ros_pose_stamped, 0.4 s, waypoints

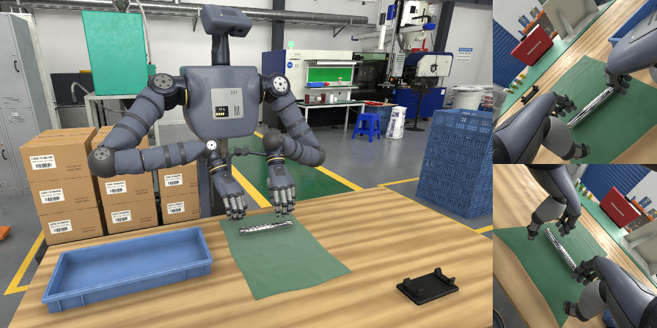R 377 -73 869, -1 0 -100, 96 29 -1, 43, tips 15 18 124, 21 76 125, 4 76 125, -12 77 122, -28 79 109. L 416 58 882, 0 1 -100, -98 20 0, 70, tips 15 -6 125, 21 -89 125, 4 -93 125, -12 -89 122, -27 -89 109. Base. Camera 1129 -337 1310, -87 36 -33, 38 93 0
right_pose: {position: {x: 0.3770, y: -0.0730, z: 0.8689}, orientation: {x: -0.594, y: -0.805, z: 0.003, w: 0.004}}
right_gripper: {position: 0.0434}
right_thumb: {thumb_x: 0.0146, thumb_y: 0.0177, thumb_z: 0.1244}
right_index: {index_x: 0.0210, index_y: 0.0762, index_z: 0.1253}
right_middle: {middle_x: 0.0041, middle_y: 0.0760, middle_z: 0.1248}
right_ring: {ring_x: -0.0124, ring_y: 0.0771, ring_z: 0.1217}
right_little: {little_x: -0.0277, little_y: 0.0788, little_z: 0.1094}
left_pose: {position: {x: 0.4158, y: 0.0583, z: 0.8822}, orientation: {x: -0.631, y: 0.776, z: 0.004, w: 0.002}}
left_gripper: {position: 0.0700}
left_thumb: {thumb_x: 0.0150, thumb_y: -0.0057, thumb_z: 0.1246}
left_index: {index_x: 0.0209, index_y: -0.0888, index_z: 0.1253}
left_middle: {middle_x: 0.0041, middle_y: -0.0926, middle_z: 0.1255}
left_ring: {ring_x: -0.0124, ring_y: -0.0892, ring_z: 0.1216}
left_little: {little_x: -0.0274, little_y: -0.0889, little_z: 0.1093}
base: {forward: 0.0000, left: 0.0000, turn_left: 0.000}

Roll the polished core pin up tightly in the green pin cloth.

right_pose: {position: {x: 0.3770, y: -0.0727, z: 0.8690}, orientation: {x: -0.594, y: -0.805, z: 0.004, w: 0.004}}
right_gripper: {position: 0.0438}
right_thumb: {thumb_x: 0.0146, thumb_y: 0.0174, thumb_z: 0.1244}
right_index: {index_x: 0.0209, index_y: 0.0765, index_z: 0.1252}
right_middle: {middle_x: 0.0041, middle_y: 0.0761, middle_z: 0.1249}
right_ring: {ring_x: -0.0125, ring_y: 0.0769, ring_z: 0.1217}
right_little: {little_x: -0.0276, little_y: 0.0787, little_z: 0.1094}
left_pose: {position: {x: 0.3887, y: 0.0978, z: 0.8692}, orientation: {x: -0.561, y: 0.828, z: 0.006, w: -0.002}}
left_gripper: {position: 0.0500}
left_thumb: {thumb_x: 0.0155, thumb_y: -0.0191, thumb_z: 0.1238}
left_index: {index_x: 0.0209, index_y: -0.0780, index_z: 0.1246}
left_middle: {middle_x: 0.0041, middle_y: -0.0816, middle_z: 0.1255}
left_ring: {ring_x: -0.0124, ring_y: -0.0781, ring_z: 0.1216}
left_little: {little_x: -0.0273, little_y: -0.0800, little_z: 0.1090}
